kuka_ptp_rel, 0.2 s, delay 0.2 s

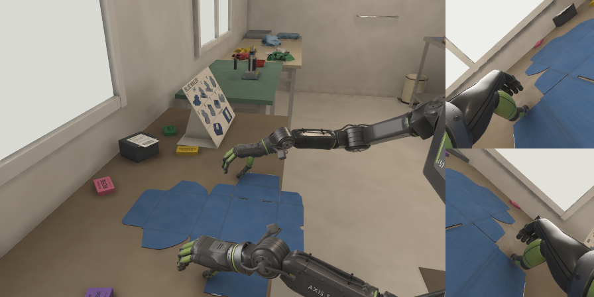R joints 45 36 -41 80 35 -35 19, 681 -227 826, 45 12 -89, 86 22 46, 38, tips 15 22 124, 21 74 126, 4 75 125, -12 75 122, -28 77 109. L joints 50 38 -48 74 44 -31 14, 695 233 826, 44 -13 -89, -85 25 -46, 37, tips 15 -22 124, 21 -74 126, 4 -75 125, -12 -75 122, -28 -77 109. Torso joints 342. Base. Camera 530 797 1435, 16 -88 -44, -98 -18 0

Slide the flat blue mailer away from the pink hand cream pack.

R: PTP_REL {A1 -1.30, A2 1.31, A3 0.19, A4 2.41, A5 0.30, A6 0.19, A7 0.15}
R: GRIP(45.5)
R: SET_thumb({thumb_x -0.2, thumb_y -1.6, thumb_z 0.3})
L: PTP_REL {A1 -2.58, A2 1.39, A3 1.62, A4 4.04, A5 -2.97, A6 -1.67, A7 3.13}
L: GRIP(46.8)
